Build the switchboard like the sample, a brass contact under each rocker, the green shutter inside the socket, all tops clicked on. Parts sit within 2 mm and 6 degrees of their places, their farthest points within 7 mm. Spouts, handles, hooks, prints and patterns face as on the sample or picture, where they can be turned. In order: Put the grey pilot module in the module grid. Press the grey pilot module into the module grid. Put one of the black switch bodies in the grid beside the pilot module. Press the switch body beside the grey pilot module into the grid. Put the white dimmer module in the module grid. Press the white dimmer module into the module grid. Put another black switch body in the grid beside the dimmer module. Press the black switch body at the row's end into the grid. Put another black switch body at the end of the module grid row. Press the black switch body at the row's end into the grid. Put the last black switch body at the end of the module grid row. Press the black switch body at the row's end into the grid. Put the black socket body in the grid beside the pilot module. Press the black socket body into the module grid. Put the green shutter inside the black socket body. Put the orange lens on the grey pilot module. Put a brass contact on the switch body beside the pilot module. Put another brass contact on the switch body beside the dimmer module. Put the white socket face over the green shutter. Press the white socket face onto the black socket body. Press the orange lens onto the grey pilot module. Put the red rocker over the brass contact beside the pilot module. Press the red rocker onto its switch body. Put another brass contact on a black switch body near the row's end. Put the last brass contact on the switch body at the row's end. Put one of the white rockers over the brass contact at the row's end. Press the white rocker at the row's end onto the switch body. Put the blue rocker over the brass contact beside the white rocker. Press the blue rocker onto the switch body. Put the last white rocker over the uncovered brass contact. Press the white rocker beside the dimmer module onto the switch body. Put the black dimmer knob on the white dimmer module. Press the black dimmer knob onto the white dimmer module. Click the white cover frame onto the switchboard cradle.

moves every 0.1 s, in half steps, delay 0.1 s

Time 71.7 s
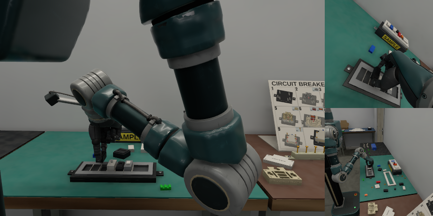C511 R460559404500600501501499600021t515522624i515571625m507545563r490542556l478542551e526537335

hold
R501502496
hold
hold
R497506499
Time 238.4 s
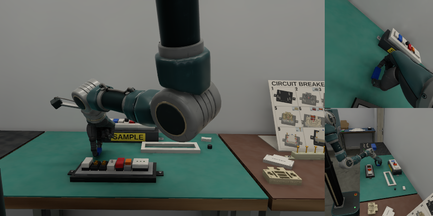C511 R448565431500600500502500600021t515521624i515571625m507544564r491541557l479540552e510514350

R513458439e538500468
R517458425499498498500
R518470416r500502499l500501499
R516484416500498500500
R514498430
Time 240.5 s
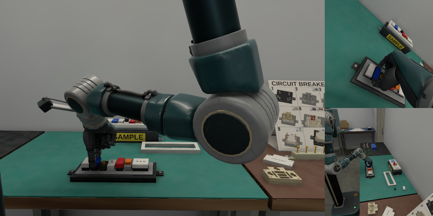C511 R455562403500600501499499600021t515521624i515571625m507545562r490543556l478542551e524514330

R499504498
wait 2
R499502498t501506499i501494499
R499500498t500501500i500499500
R499500498t500499500i500501500
R499498498t500498500i500501500
R499492498t500498500i500502500
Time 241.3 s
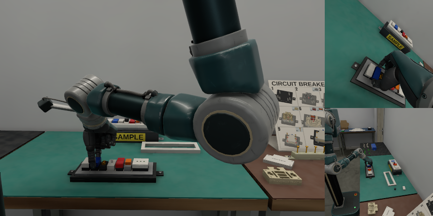C511 R455562403500600500499500600024t515519624i515573626m507545562r490543556l478542551e525514330

R497484499t500497500i500503500
R497478499t500494500i500507500m500499504r500499504l500498503
R497476503t500496500m500499506
R497482518m500500506r500497504l501498506
R497494535m499500506r500499505l501500504
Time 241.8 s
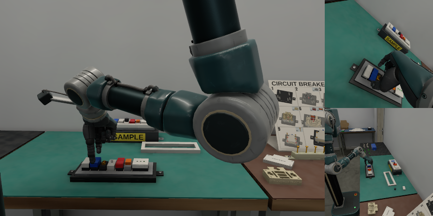C511 R455557405500600501499499600032t515514624i515580626m507544568r490541560l478540554e524514332

R496504539499500498500m499500506r500499505l500500502
R496506533r500500504l500500502
R497510518m500500502
R499516504e503498508
R499520496r500500501l500500501
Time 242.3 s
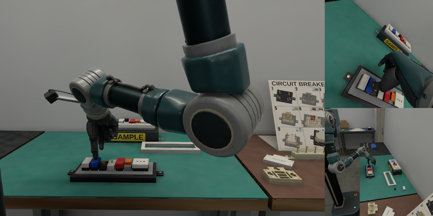C511 R455559412500600500499500600033t515514624i515580626m506544574r490540565l478540558e522514337

R499522496
R501530496
R501534496l501500501
R503534495t502501501
hold
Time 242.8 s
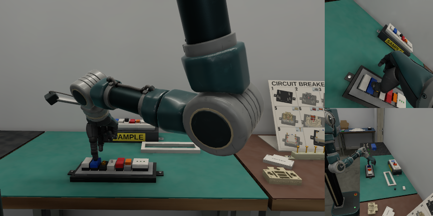C511 R454560412499600499499501600034t513513624i515580626m506544574r490540566l479540559e522514338

Rt503502501
Rt504502502
R504530494
R504518494
R503506495t505502501
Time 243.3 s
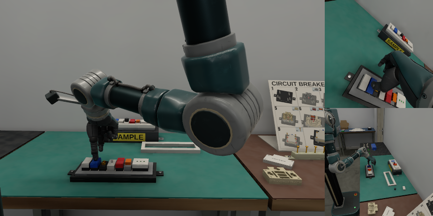C511 R455560412500600498499502600032t514514625i515580626m506544574r490540566l479540560e522514338

R501494496
R501482497506502498500t503501500
R509478503504510501500t500500499
R521480512504520501500t498499499
R535486524504530501500
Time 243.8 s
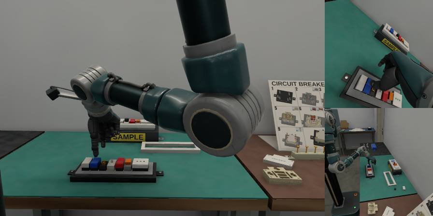C511 R457556413500600500507500600032t517515625i515580626m506544574r490540566l479540560e522514336

R549490534503536503500t498499500e499500503
R560496541503538503500e504498507
R566500547504536501500
R569502549504536501500
R571504548503538501500
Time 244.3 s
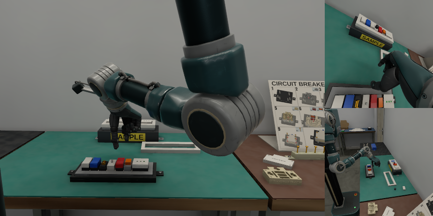C511 R474555425498600504539497592033t515514625i515580626m506544574r490540566l479540560e521514338

R571506548503538501500
R569506549504538501500
R569506549505538503500e496496525
R571506548505538503500
R572504550504538501500
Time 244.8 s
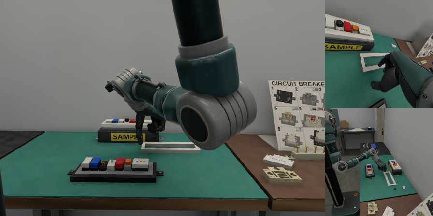C511 R494557438498600508569496572033t515514625i515580626m506544574r490540566l479540560e519513343

R569504549503538501500
R569504549504538501500
R571506548504538501500
R571506548504538501500
R569504549504536501500e494480557
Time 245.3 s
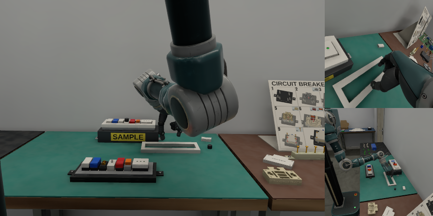C511 R514559452499599511590496543033t515514625i515580626m506544574r490540566l479540560e515511355

R571504548504536501500
R571502548503538503500
R569504549503538503500
R569504549504538501500
R570504546504538501500
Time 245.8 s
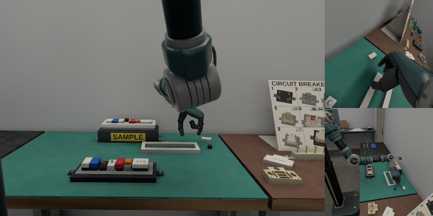C511 R533561466501599514600497509033t515514625i515580626m506544574r490540566l479540560e513503373

R563502542504536501500
R543502528503528501500
R523502513502520499500
R515502506502516499500
R515502508502516499500
